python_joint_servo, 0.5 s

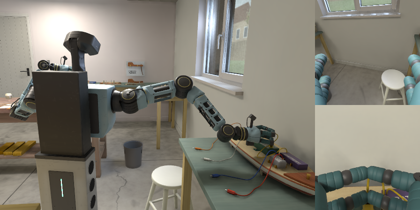R joints 129 61 99 84 0 -59 -47, 30 -905 154, 9 -100 -2, -100 -9 0, 0, tips 19 -5 108, 19 6 109, -19 6 109, -19 -6 108. L joints 41 49 6 122 -79 75 -104, 453 175 371, 50 -83 -23, -86 -49 -10, 112, tips 19 66 131, 19 -66 131, -19 -66 131, -19 66 131. Torso joints 606. Camera -893 -456 476, 97 9 -22, 9 -100 2
right.servo_j([2.257, 1.062, 1.726, 1.473, -0.002, -1.022, -0.826])
right.gripper.move(0.000)
right.move_thumb(0.019, -0.005, 0.108)
right.move_index(0.019, 0.006, 0.109)
right.move_middle(-0.019, 0.006, 0.109)
right.move_ring(-0.019, -0.006, 0.108)
left.servo_j([0.719, 0.853, 0.104, 2.122, -1.378, 1.301, -1.821])
left.gripper.move(0.112)
left.move_thumb(0.019, 0.066, 0.131)
left.move_index(0.019, -0.066, 0.131)
left.move_middle(-0.019, -0.066, 0.131)
left.move_ring(-0.019, 0.066, 0.131)
torso.move(0.606)

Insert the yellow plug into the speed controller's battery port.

right.servo_j([2.248, 1.088, 1.757, 1.449, 0.007, -1.021, -0.851])
right.move_thumb(0.019, -0.011, 0.108)
right.move_index(0.019, 0.010, 0.108)
right.move_middle(-0.019, 0.010, 0.107)
right.move_ring(-0.019, -0.010, 0.108)
left.servo_j([0.725, 0.852, 0.096, 2.123, -1.381, 1.299, -1.818])
